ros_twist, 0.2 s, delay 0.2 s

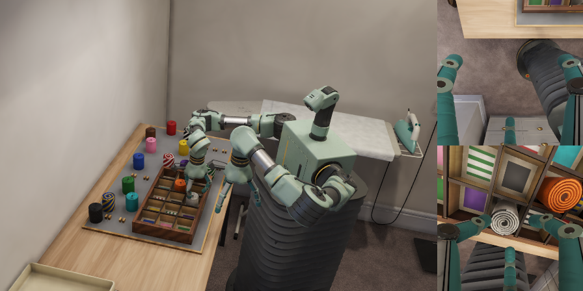R 458 -145 917, 0 -1 -100, -66 -75 1, 63, tips 0 -40 147, 34 20 147, -35 20 147. L 422 165 1126, 0 0 -100, 0 -100 0, 142, tips 0 82 147, 71 -41 147, -71 -41 147. Base. Camera 900 1118 2014, -32 -78 -54, -94 32 10

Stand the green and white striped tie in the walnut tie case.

right_twist: {linear: {x: -0.122, y: -0.174, z: 0.002}, angular: {x: 0.02, y: 0.01, z: -0.55}}
right_gripper: {position: 0.064}
right_thumb: {thumb_x: 0.000, thumb_y: 0.000, thumb_z: 0.000}
right_index: {index_x: 0.000, index_y: 0.000, index_z: 0.000}
right_middle: {middle_x: 0.000, middle_y: 0.000, middle_z: 0.000}
left_twist: {linear: {x: -0.001, y: -0.003, z: 0.001}, angular: {x: 0.00, y: 0.00, z: 0.00}}
left_gripper: {position: 0.142}
left_thumb: {thumb_x: 0.000, thumb_y: 0.000, thumb_z: 0.000}
left_index: {index_x: 0.000, index_y: 0.000, index_z: 0.000}
left_middle: {middle_x: 0.000, middle_y: 0.000, middle_z: 0.000}
cmd_vel: {linear: {x: 0.000, y: 0.000}, angular: {z: 0.00}}
